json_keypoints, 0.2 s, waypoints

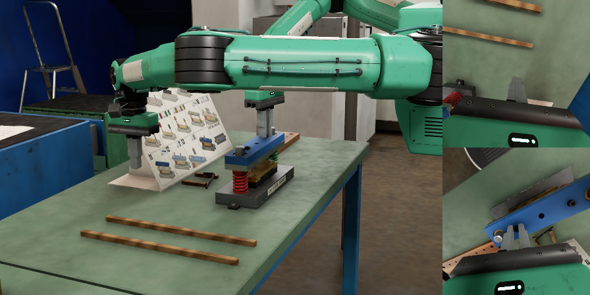R 513 -60 139, -1 1 -100, 29 96 1, 11. L 715 250 121, 0 0 -100, 100 0 0, 0. Base. Camera -46 1349 513, 42 -87 -26, -90 -43 -3
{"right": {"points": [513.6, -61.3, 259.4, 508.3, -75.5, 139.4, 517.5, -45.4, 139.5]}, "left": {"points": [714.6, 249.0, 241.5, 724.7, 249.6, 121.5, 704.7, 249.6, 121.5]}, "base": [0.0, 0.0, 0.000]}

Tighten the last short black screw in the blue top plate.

{"right": {"points": [512.5, -60.4, 258.8, 504.6, -67.3, 138.9, 519.0, -53.4, 138.8]}, "left": {"points": [714.9, 248.8, 241.4, 725.0, 249.5, 121.4, 705.0, 249.6, 121.4]}, "base": [-0.1, 0.0, 0.000]}
